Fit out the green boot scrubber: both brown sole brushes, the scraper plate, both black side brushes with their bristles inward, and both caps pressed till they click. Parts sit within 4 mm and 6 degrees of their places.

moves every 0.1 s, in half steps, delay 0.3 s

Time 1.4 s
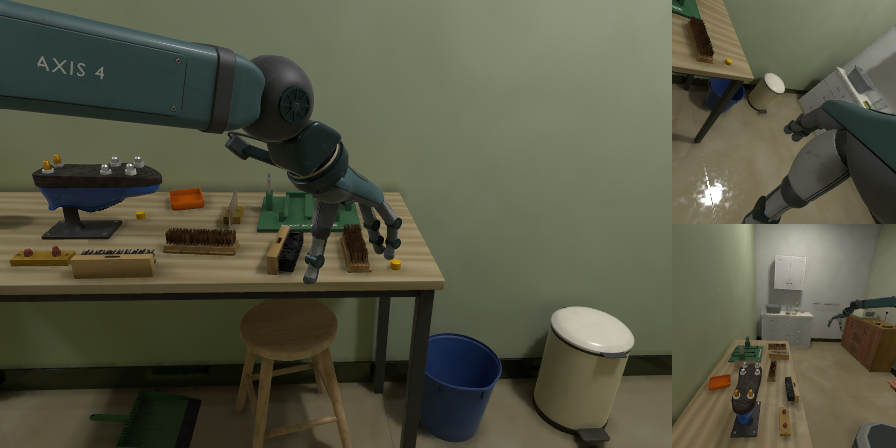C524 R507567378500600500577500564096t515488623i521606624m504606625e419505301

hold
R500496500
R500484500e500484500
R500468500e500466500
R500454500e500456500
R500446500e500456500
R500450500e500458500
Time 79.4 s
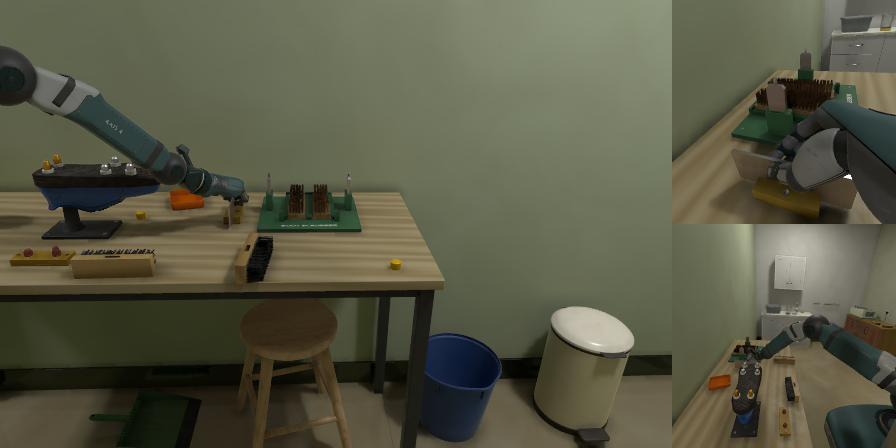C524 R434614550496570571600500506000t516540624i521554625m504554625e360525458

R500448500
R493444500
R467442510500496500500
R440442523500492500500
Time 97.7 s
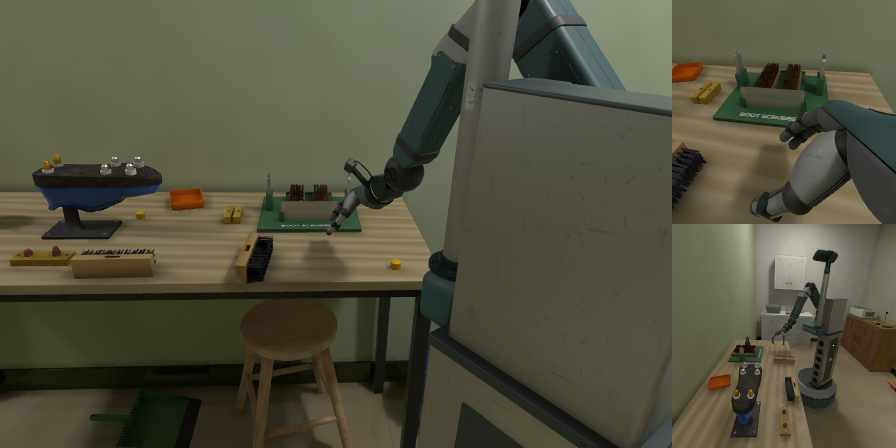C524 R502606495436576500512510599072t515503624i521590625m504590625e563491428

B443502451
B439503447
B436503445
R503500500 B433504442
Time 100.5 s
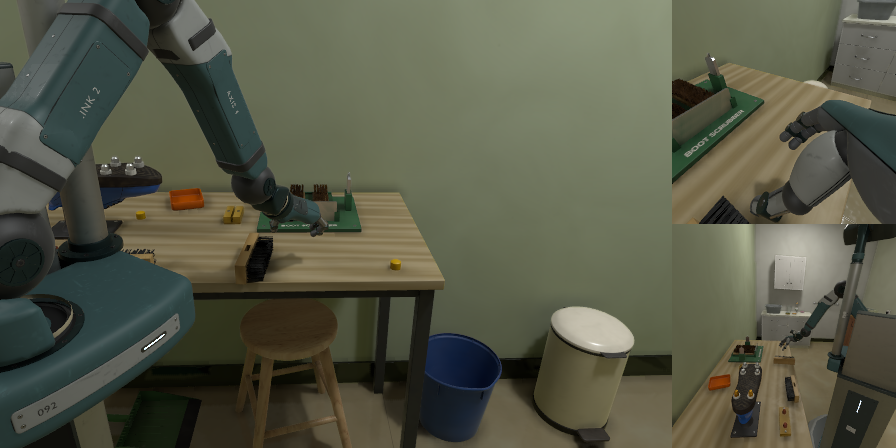C524 R480606488476577560596510525072t515503624i521590625m504590625e441491406

B469501478
B474500480
B479500485
R500500500 B483500488
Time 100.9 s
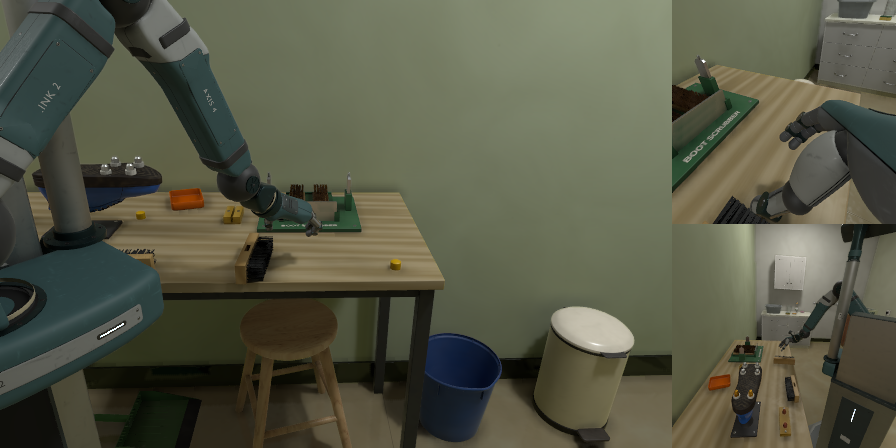C524 R478606489483577562598510515072t515503624i521590625m504590625e430491412

B488500491
B493500494
R500500500
hold
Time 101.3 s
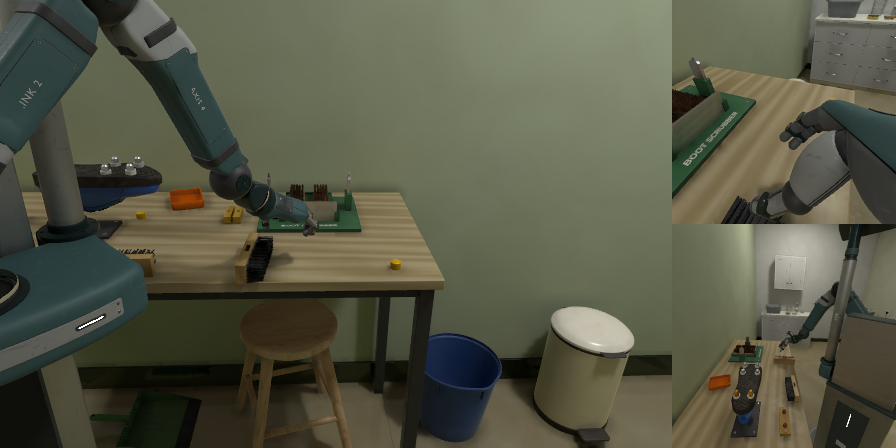C524 R476606490486577563599510510072t515503624i521590625m504590625e424491416

hold
R482502489498498501500 B500500500
R460504477495498504500
R443504468495496506500
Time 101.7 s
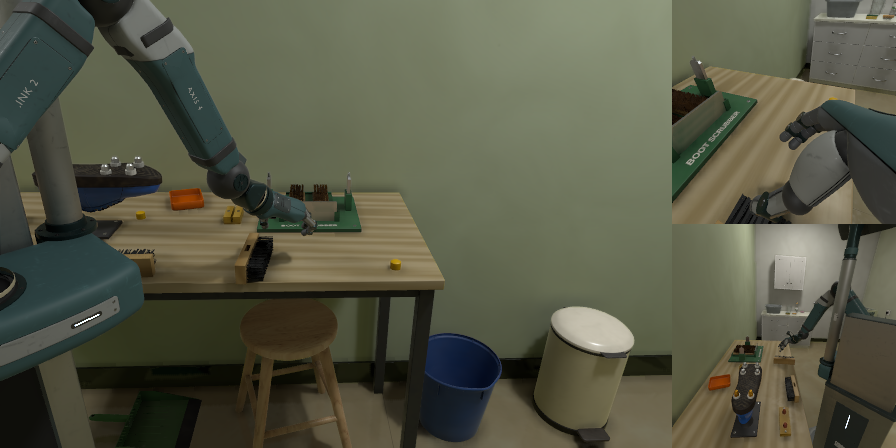C524 R476606491486576563599510509072t515503624i521590625m504590625e423491417

R436506465495496506500
R444506472494494505500
R460504480
R478502491
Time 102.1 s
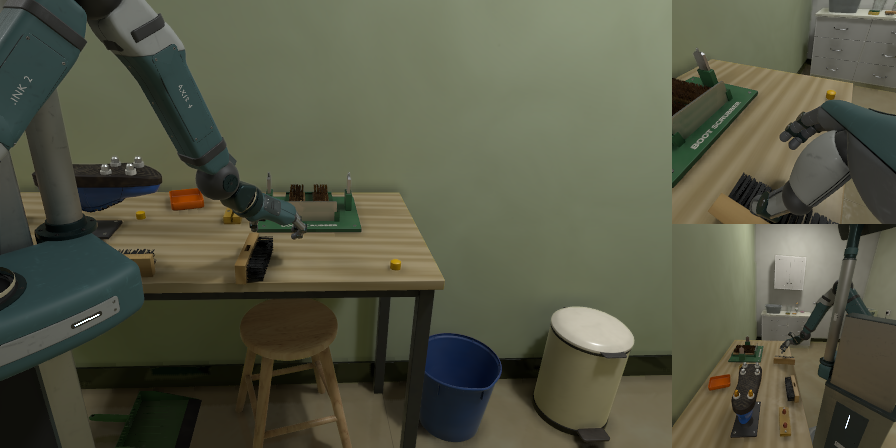C524 R467607485483578560599513511072t515503624i521590625m504590625e419487414

R492502499498500501500
R498500501498500501500
R498500501
hold
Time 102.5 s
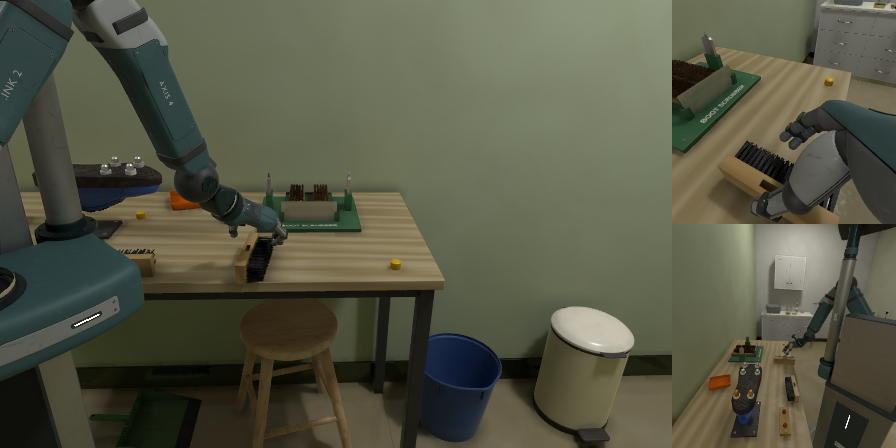C524 R460608482480579558598515513072t515503624i521590625m504590625e417486413

hold
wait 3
R497520500
R497538500
R500542500
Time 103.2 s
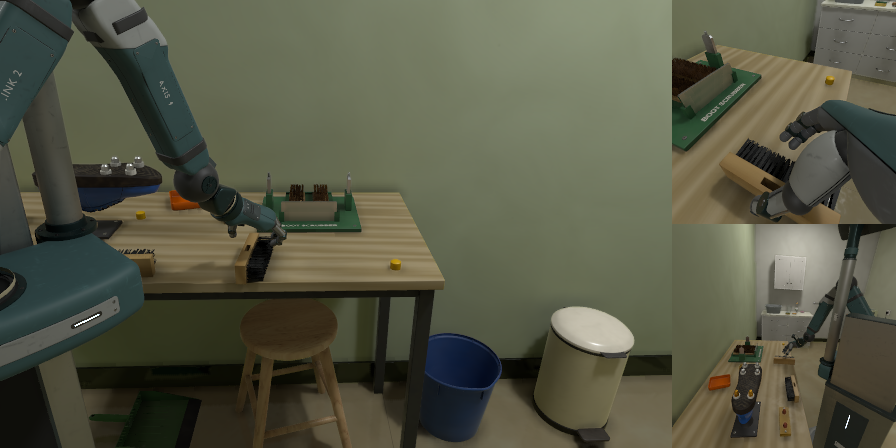C524 R459608482480579558598516513072t515503624i521590625m504590625e417486413

R500534500
R499528498
R500526500
R500516500
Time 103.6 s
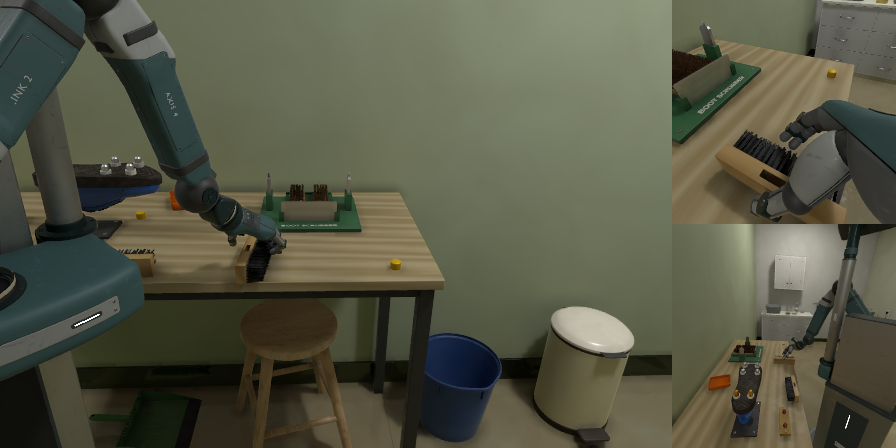C524 R459614482479579558598516513072t515503624i521590625m504590625e420489417

hold
R499500498
Rt500507500i500494500m500495500
hold
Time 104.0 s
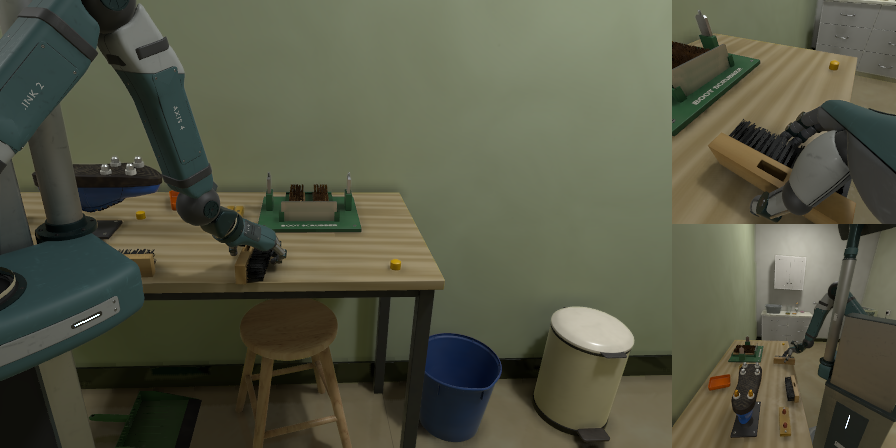C524 R459620482479579558598516513072t515503624i521590625m504590625e423493420

Rt500506500i500494500m500495500
Rt500505500i500494500m500495500
Rt500505500i500495500m500495500
Ri500495500m500495500
